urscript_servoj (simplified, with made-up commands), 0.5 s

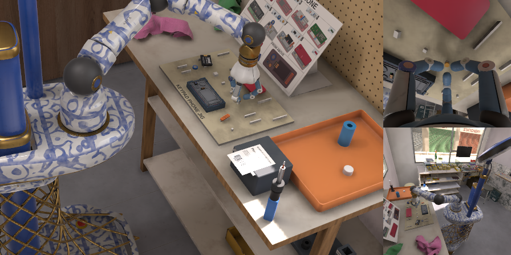R joints 142 -65 97 90 65 83 29, 559 -64 32, 0 1 -100, 21 -98 -1, 16, tips 0 -16 133, 14 8 133, -14 8 133. Torso joints 547. Base. Camera -265 -1440 1351, 32 66 -68, 93 -35 10
servoj([2.4827, -1.1294, 1.7006, 1.5778, 1.1282, 1.4567, 0.4975])
rq_move(226)
set_thumb([0.000, -0.016, 0.133])
set_index([0.014, 0.008, 0.133])
set_middle([-0.014, 0.008, 0.133])
set_torso([0.547])
set_base([0.000, 0.000, 0.0000])

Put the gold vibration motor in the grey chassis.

servoj([2.4812, -1.1425, 1.7136, 1.5895, 1.1405, 1.4363, 0.4884])
rq_move(228)
set_thumb([0.000, -0.015, 0.133])
set_index([0.013, 0.007, 0.133])
set_middle([-0.013, 0.007, 0.133])
set_base([0.000, 0.000, -0.0002])
